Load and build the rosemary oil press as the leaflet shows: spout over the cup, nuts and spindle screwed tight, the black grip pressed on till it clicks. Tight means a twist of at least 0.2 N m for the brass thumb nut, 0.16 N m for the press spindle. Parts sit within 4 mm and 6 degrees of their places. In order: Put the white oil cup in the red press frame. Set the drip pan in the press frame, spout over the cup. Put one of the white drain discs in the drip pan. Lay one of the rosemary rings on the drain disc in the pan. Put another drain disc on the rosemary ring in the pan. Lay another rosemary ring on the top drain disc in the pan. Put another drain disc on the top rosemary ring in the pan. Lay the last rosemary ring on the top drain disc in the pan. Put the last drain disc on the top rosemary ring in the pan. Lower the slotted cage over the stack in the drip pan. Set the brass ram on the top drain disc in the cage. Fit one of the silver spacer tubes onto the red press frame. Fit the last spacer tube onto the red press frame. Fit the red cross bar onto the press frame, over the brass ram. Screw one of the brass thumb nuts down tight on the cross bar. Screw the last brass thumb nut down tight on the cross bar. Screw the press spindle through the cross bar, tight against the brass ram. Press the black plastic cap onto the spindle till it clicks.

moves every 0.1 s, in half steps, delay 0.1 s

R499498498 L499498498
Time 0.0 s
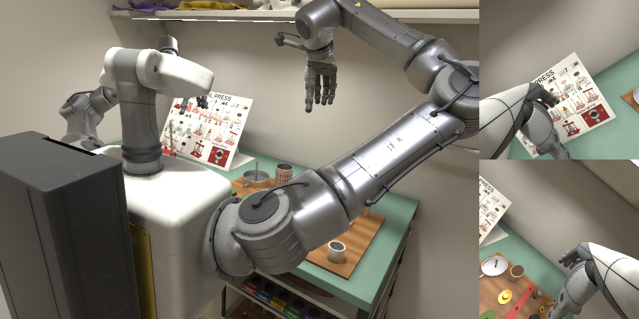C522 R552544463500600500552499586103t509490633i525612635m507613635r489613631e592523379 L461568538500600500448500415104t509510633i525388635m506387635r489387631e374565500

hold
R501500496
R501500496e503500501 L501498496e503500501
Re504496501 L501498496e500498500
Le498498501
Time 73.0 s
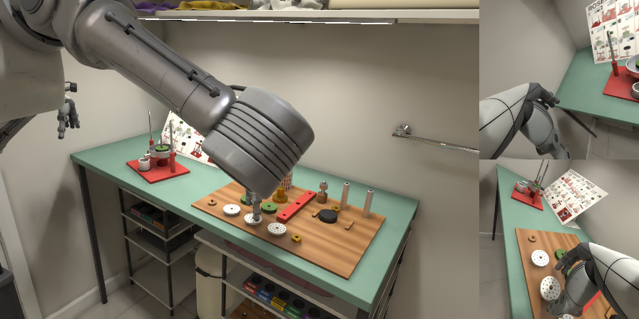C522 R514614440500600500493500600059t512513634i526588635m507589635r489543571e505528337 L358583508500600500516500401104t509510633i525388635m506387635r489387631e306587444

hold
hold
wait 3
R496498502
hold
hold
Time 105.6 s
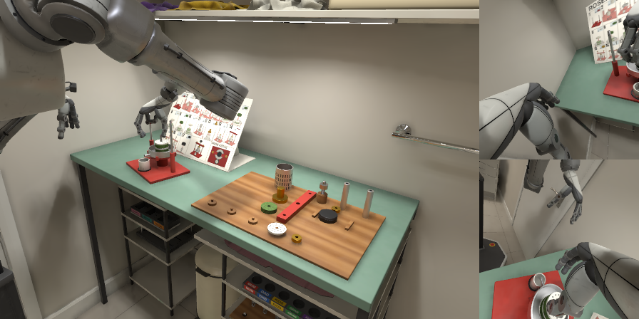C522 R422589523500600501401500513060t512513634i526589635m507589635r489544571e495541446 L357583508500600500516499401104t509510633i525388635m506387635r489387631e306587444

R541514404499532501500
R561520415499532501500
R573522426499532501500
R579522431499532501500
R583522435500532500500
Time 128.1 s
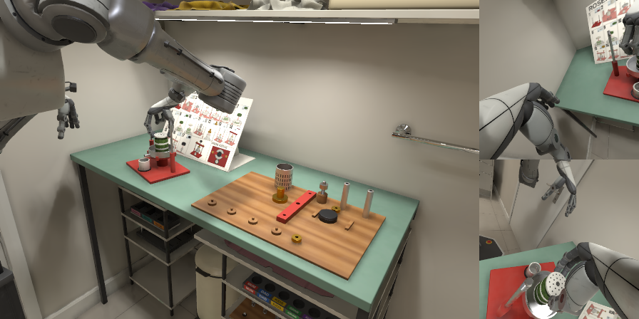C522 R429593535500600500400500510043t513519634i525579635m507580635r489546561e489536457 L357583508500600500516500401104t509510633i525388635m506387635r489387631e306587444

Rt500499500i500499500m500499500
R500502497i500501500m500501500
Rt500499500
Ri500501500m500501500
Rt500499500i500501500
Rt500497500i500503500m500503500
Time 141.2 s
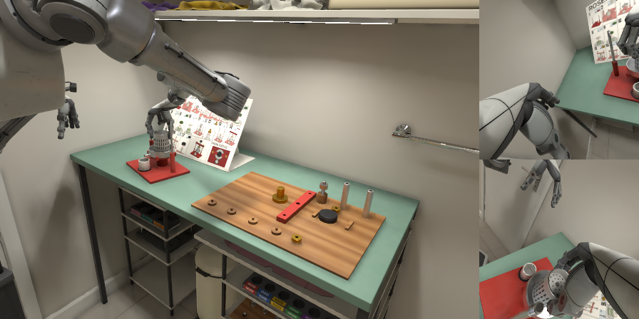C522 R429593535500600500406500535057t512512634i527585636m507587635r489547560e492539451 L357583508500600500516500401104t509510633i525388635m506387635r489387631e306587444

Rt499496500m500506500r500497507
Rt500499500i499503500m500502500r500497507
Rr500499506
R500484497t501504500i500497500m500496500r500500504
R503462497t501507500i500494500m500493500r500500503
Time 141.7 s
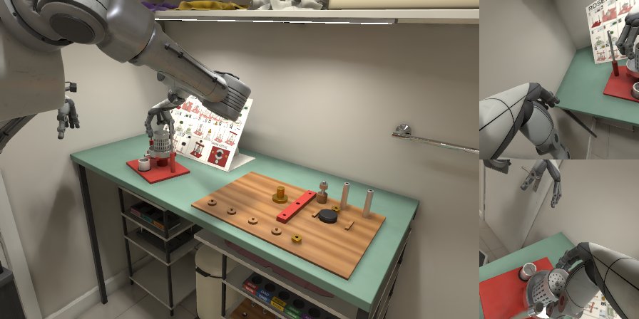C522 R429592535500600500406500535066t512509634i525592636m507592636r489543570e492539451 L358583508500600500516500401104t509510633i525388635m506387635r489387631e306587444

R514440491500506500500t502510500i500491500m500490500
R533424479500514500500t502511500i500490500m500489500
R556432464500522500500t502509500i500495500m500495500
R575458455499530501500t500503500i500495500m500495500
R585486448499536501500t500502500i500496500
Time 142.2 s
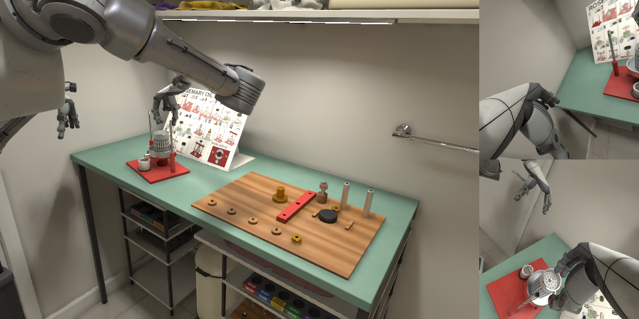C522 R438578530500600501411500546042t514522634i526581636m507580636r489543571e501533446 L357583508500600500516499401104t509510633i525388635m506387635r489387631e306587444

R589506446499538501500i500497499m500498499
R589518446500538500500t501511498i500493499m500494498r500501498
R588526448499538499500t500502500i500499500m500499500r500501500
R586528449499536499500t500505499i500497500m500497500r500500499
R586530447500536500500t499496501i500503500m500503501r500499501
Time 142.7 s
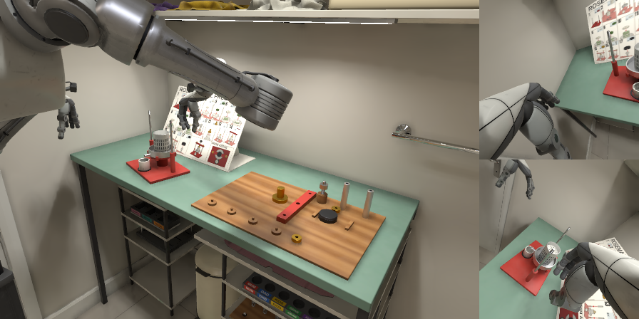C522 R464581515500600500435500576031t515527634i526575635m507575635r489544571e515536417 L358583508500600500516500401104t509510633i525388635m506387635r489387631e306587444

R586528447500538500500i500502500
R586530447499538499500r500500501
R586530449499536499500
R586528449500536500500
R586528449500538500500
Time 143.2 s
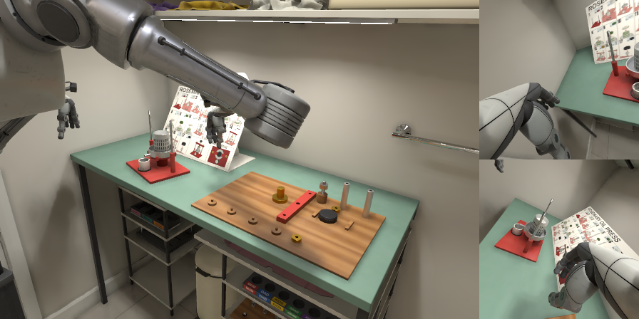C522 R488589502499600500465500594036t514525634i526577635m507577635r489543571e518536394 L358583508500600500516500401104t509510633i525388635m506387635r489387631e306587444

R585530448500538497500
R585528448500536497500
R585528448499536499500
R586530449500538500500
R586530449500538497500
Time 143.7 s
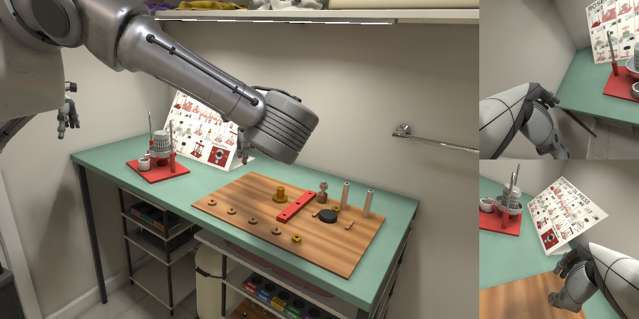C522 R509597489499600500495500600036t514525634i526577635m507577635r489543571e517537379 L358582508500600500516500401104t509510633i525388635m506387635r489387631e306587444

R583528449500536497500
R579526451499534499500
R568524457499532499500
R558520464500528497500
R546516472500520497500
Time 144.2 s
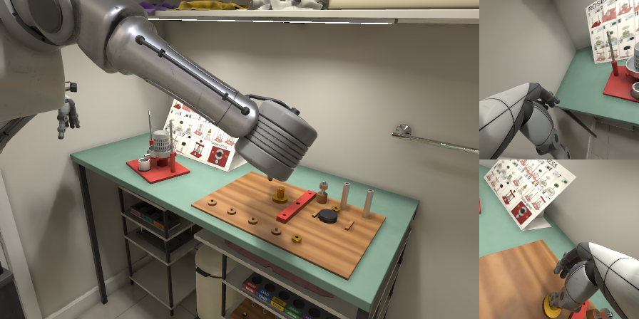C522 R530604477499600500527500596036t514525634i526577635m507577635r489543571e514538367 L358582508500600500516500401104t509510633i525388635m506387635r489387631e306587444

R533510479500514497500
R521504487500510500500
hold
hold
hold
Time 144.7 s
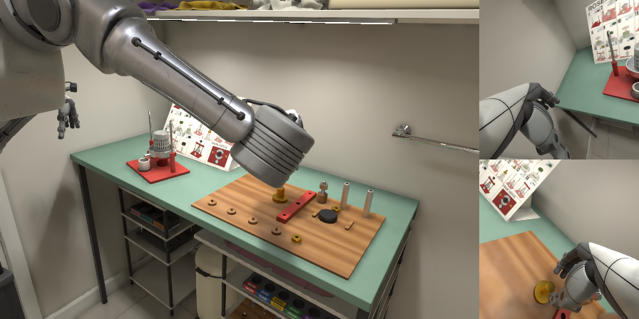C522 R537606473499600500536500593036t514525634i526577635m507577635r489543571e512540364 L358583508500600500516500401104t509510633i525388635m506387635r489387631e306587444

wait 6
R496498502
hold
hold
hold
R496512499
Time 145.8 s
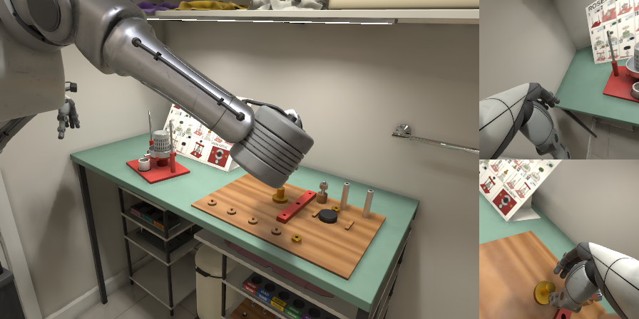C522 R537606474499600500536500593036t514525634i526577635m507577635r489543571e512540365 L358583508500600500516500401104t509510633i525388635m506387635r489387631e306587444

R496526499500502497500
R496534499
R497530500
R497522500
R497514500t500502500i500499500m500498500
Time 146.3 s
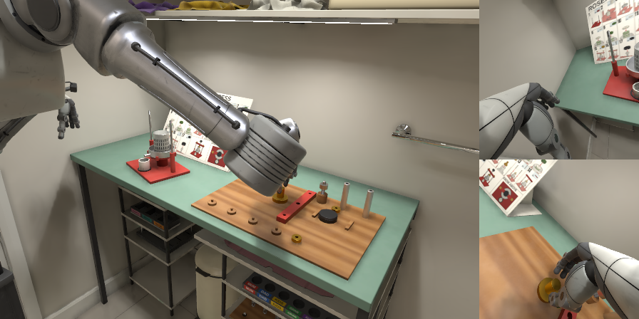C522 R537613474500600500537500593036t514525634i526577635m507577635r489543571e510544366 L358583508500600500516500401104t509510633i525388635m506387635r489387631e306587444

R497508497t501505500i500495500m500495500
Rt501505500
R497498500t501505500i500495500m500495500
Rt501504500i500495500m500495500
R497498500t501504500i500495500m500495500
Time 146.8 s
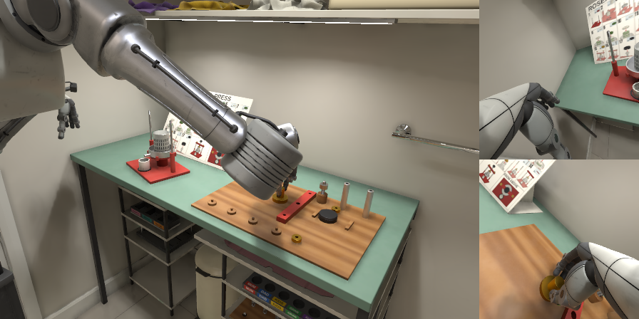C522 R537615474500600500537500593024t515531634i526571635m507572635r489543571e509546366 L358583508500600500516500401104t509510633i525388635m506387635r489387631e306587444

Rt501503500i500495500m500495500
Rt500499500i500495500m500495500
Ri500495500m499500500
Ri500495500
Rm500501499
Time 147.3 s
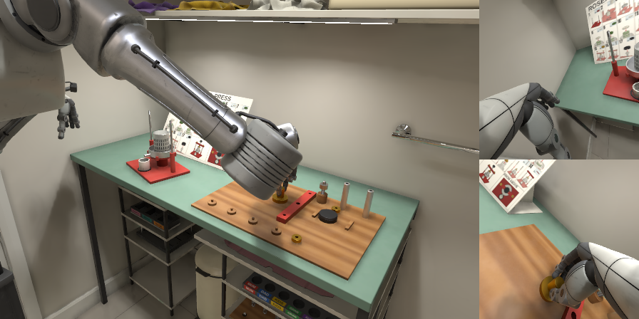C522 R537615474500600500537500593018t515531634i526564636m507568636r489543571e509546366 L358583508500600500516500401104t509510633i525388635m506387635r489387631e306587444

Rt501510498i499496498m500494498r500500499
Rt502517496i498493497m500491497r500500497
Rt501513497i499495498m500493498
Rt501514496i499493497m500492497r500500497
R496494499t501517494i498491496m500490496r500500497
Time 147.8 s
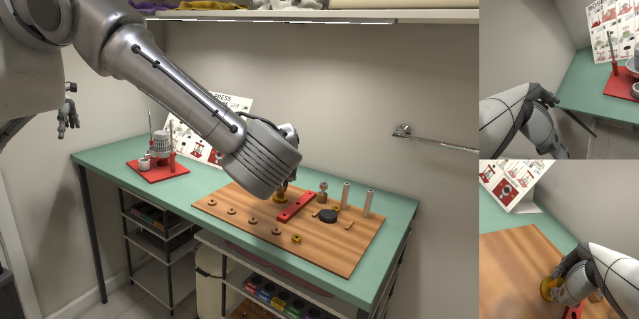C522 R537615474500600500537500593015t516534634i526563635m507566635r489543569e509546366 L358583508500600500516500401104t509510633i525388635m506387635r489387631e306587444

R490474499500498500500t501517494i498491497r500500497
R477454501500492500500t501517494r500500497
R449444504500482500500t501520494i498491497m499489496r500501497
R420444509500474500500t502522492i498489496m499488495r500501497
R403450513500468500500t502525491i498488495m499486494r500501497
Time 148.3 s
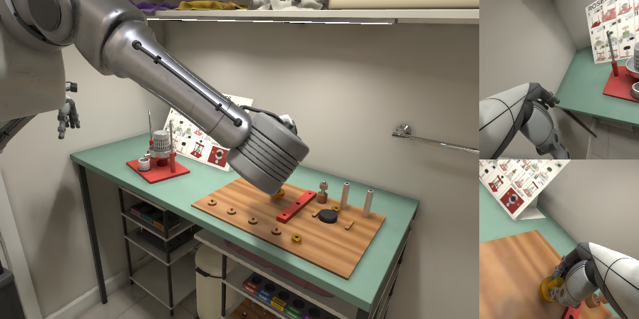C522 R529607474501600500528500596014t516534634i525563635m507566635r489544564e511541364 L358583508500600500516500401104t509510633i525388635m506387635r489387631e306587444

R396458514500464500500t502525491r500501497
R393466514500462500500t502524491
R394468516499462501500t502525491r500501499
R393470517500462503500t502525491i498489496r500501499
R392470519500462503500t502525491
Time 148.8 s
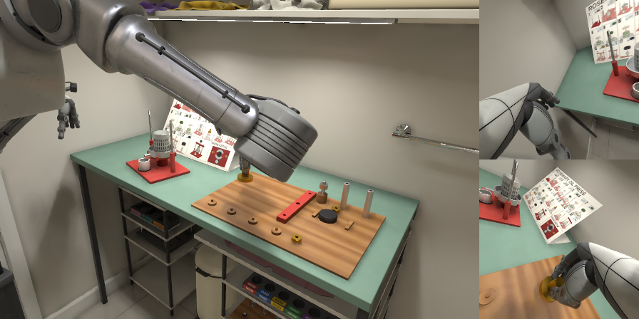C522 R502598478501600500496500600013t516534634i526562635m506566635r489546561e514537368 L358583508500600500516500401104t509510633i525388635m506387635r489387631e306587444

R390470520500462503500t502525491
R392470524500462500500t502525491i497490496
R392472527500462500500t501525491
R393470529500462503500t501525491
R395470530500462503500t501525491
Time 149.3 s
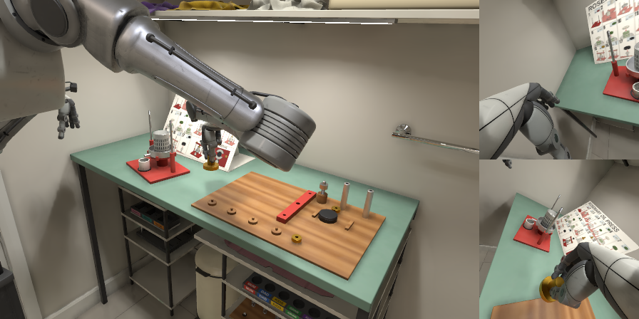C522 R477592484502600500465500594013t516534634i526562635m506566635r489546560e516539378 L358583508500600500516500401104t509510633i525388635m506387635r489387631e306587444

R398470533500464500500t501525491
R395470538500462500500t501525491
R397470543500462503500t501524491
R401470547500462503500t501524491m499486493
R405470554500464500500t501524491
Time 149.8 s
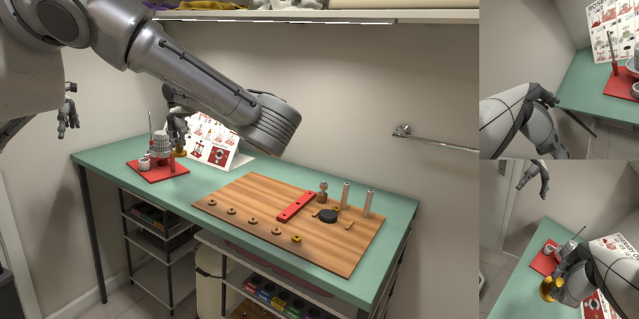C522 R448585495501600500433500574013t516534634i526562635m506566635r489546560e513542408 L358583508500600500516500401104t509510633i525388635m506387635r489387631e306587444

R413470563500464500500t501524491m500486493
R420470570501464501500t501524491
R437472581501462501500t501524491
R454474589501464501500t501524491
R476476593501466501500t501524491
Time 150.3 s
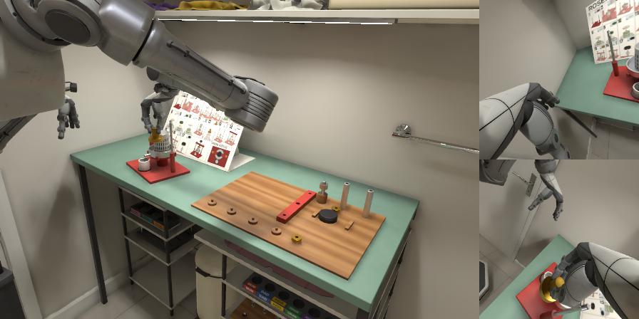C522 R429579511501600500414501550013t516534634i526562635m507566635r489546560e506538433 L358583508500600500516500401104t509510633i525388635m506387635r489387631e306587444

R494482588501470501500t501524491
R511490573500474500500t501524491
R517498555500480500500t500524491
R514504532501488501500t500524491
R506510514503494500500t500524491
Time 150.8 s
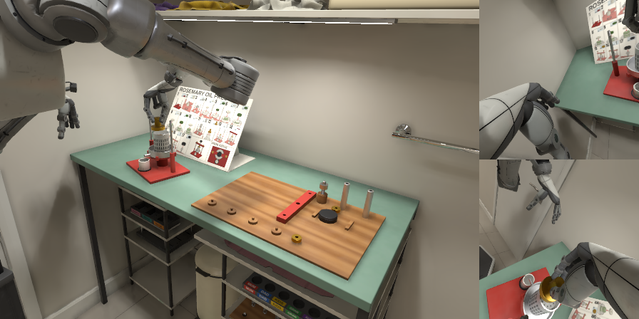C522 R428577534500600500403500524013t516534634i526562635m507566635r489546560e496529455 L357583508500600500516500401104t509510633i525388635m506387635r489387631e306587444

R503510506t500524491i498490496
R500504500t500524491
R500502497t500524491
Rt500524491
Rt500524491
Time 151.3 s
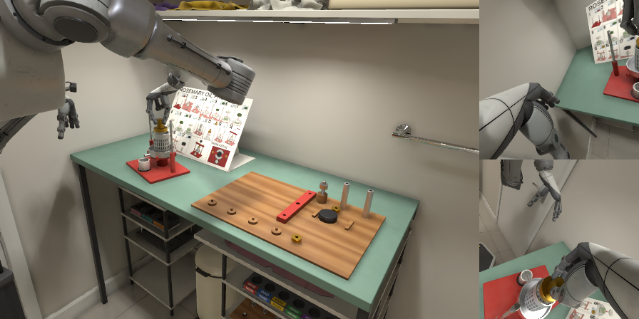C522 R429580535500600501403500523013t516534634i526562635m507566635r489546560e495530455 L357583508500600500516500401104t509510633i525388635m506387635r489387631e306587444

Rt500524491
Rt500524491
Rt500524491i498491497
Rt500524491
Rt500524491m499485493
R500498497t500524491
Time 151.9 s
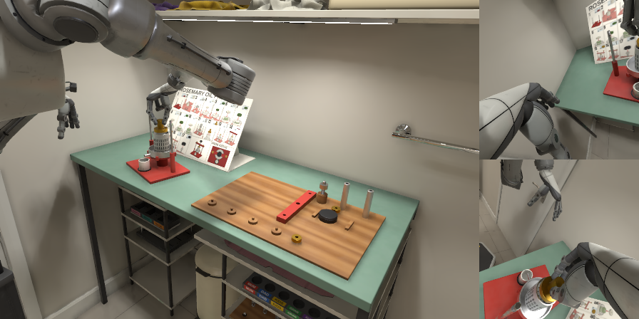C522 R429580535500600501403500523013t516534634i525562635m507566635r489546560e495530455 L358583508500600500516500401104t509510633i525388635m506387635r489387631e306587444

R501498496t500524491
Rt500524491
Rt500524491m499485492
Rt500524491
Rt500524491
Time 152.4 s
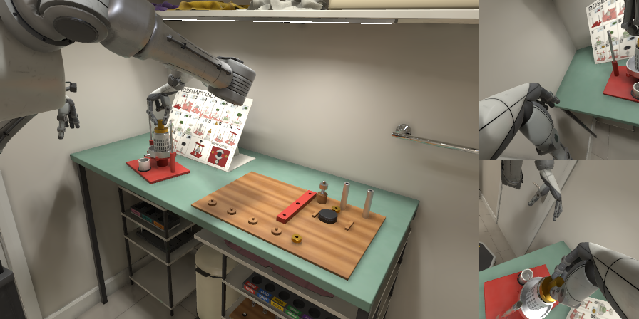C522 R429580535500600501403500523013t516534634i525562635m507566635r489546560e495530455 L358583508500600500516500401104t509510633i525388635m506387635r489387631e306587444

Rt500524491
R497498497t500524491
R497502497t500524491
R498506496t500524491
R498508496t500524491
R500508497t499524491
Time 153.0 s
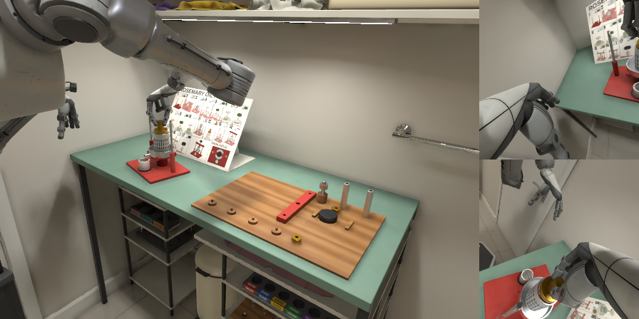C522 R429581535500600501403500523013t516534634i525562635m507566635r489546560e495531455 L357583508500600500516500401104t509510633i525388635m506387635r489387631e306587444

R500506497t499524491
R500506497t499524491
R499506499499500499500t499524491
R499508499t499524491
R500506497500500500500t499524491
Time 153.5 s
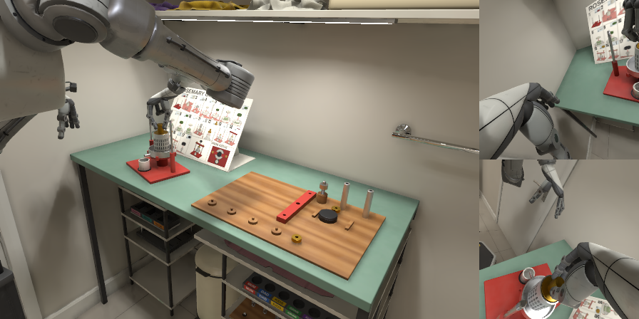C522 R429584535500600500403500523013t516534634i525562635m507566635r489546560e494532455 L358583508500600500516500401104t509510633i525388635m506387635r489387631e306587444

Rt499524491
Rt499524491
Rt499524491i499492497
Rt499524491
R500498497t499513496i499496498m499492496
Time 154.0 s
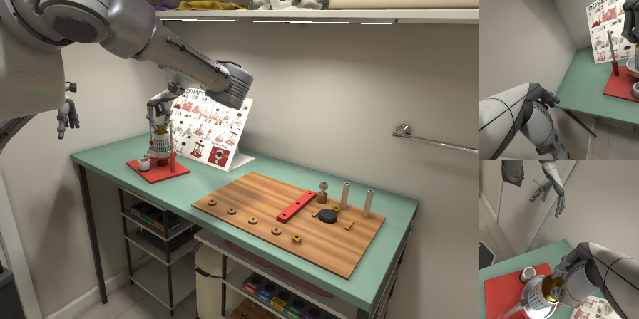C522 R429585535500600500403500523013t516534634i526562635m507566635r489546560e494532455 L357583508500600500516500401104t509510633i525388635m506387635r489387631e306587444

Rt500501500i499500500m500499500
Rt500499500i499501500m500501500
hold
Rt500500499i500501500m500501500
Rt500499500i500501500
Rt499496500i500505500m500504500r500500501
Rt499493500i500511500m500508500r500498505
Rt499495500i500509500r500499506
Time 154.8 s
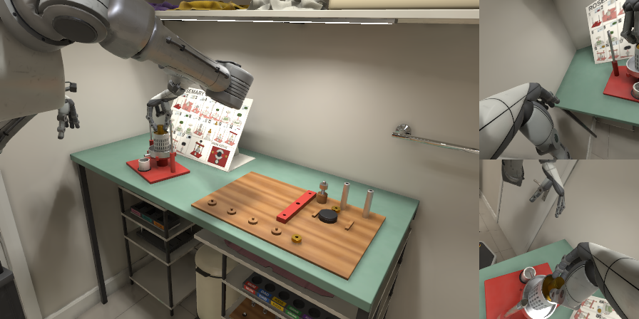C522 R429585535500600500403500523025t515528634i525569635m507572635r489546561e494532455 L358583508500600500516500401104t509510633i525388635m506387635r489387631e306587444

Rt500498500m500504500r500499506
Rr500499506
Rm500499500r500499505
R500484497
R503460497
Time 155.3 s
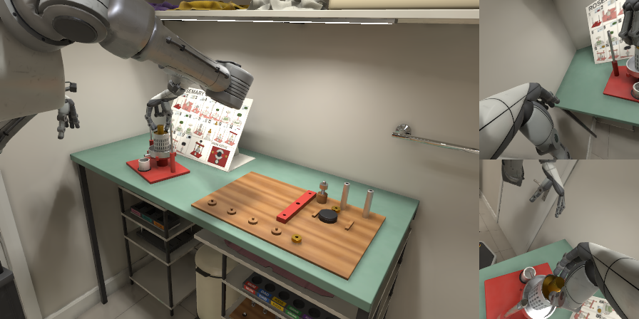C522 R429584535500600500403500523032t515526634i525574635m507575635r489544570e494532455 L358583508500600500516500401104t509510633i525388635m506387635r489387631e306587444

R515436490500504500500
R536420479499512501500
R560428469499520501500
R582448459500526500500
R598476452500530500500
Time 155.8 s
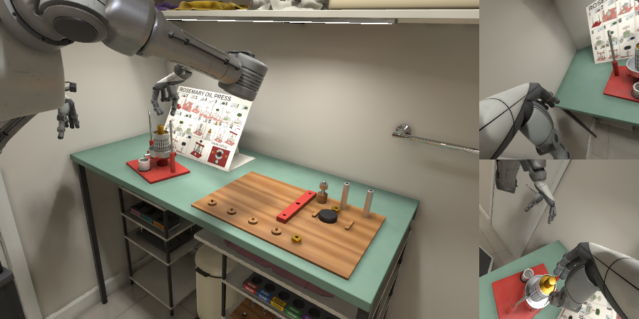C522 R441567529500600500407500536032t515526634i525574635m507575635r489544571e506524446 L357583508500600500516499401104t509510633i525388635m506387635r489387631e306587444

R602498450499532501500
R602510450499532501500
R602516450499532499500
R599520450499532499500
R598522452500532500500
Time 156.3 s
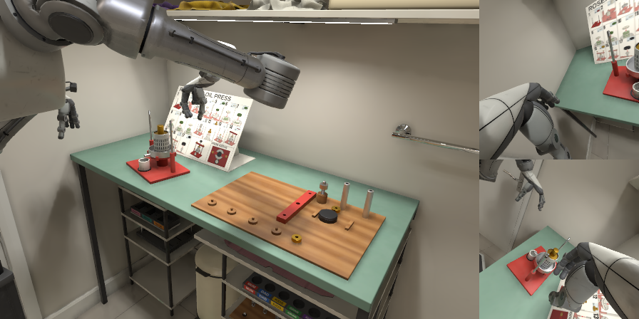C522 R468570516500600500421500562032t515526634i525574635m507575635r489544571e519524421 L358583508500600500516500401104t509510633i525388635m506387635r489387631e306587444

R599522450500532500500
R600520452499532499500
R598520452499530499500
R598520452500532500500
R598520452500532500500
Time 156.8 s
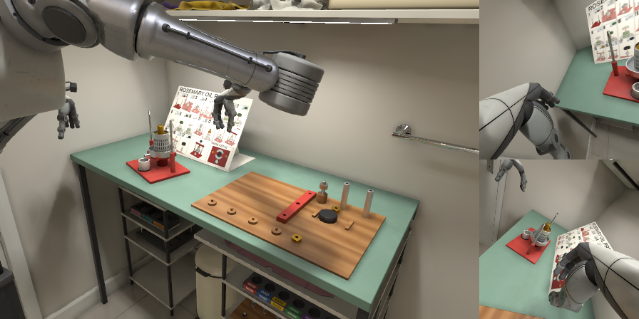C522 R492575505500600500440500580032t515526634i525574635m507575635r489544571e524522402 L358583508500600500516500401104t509510633i525388635m506387635r489387631e306587444

R598520452499532499500
R598520452500532497500
R598520452500532497500
R598520452499532499500e503478453
R598520452500532500500
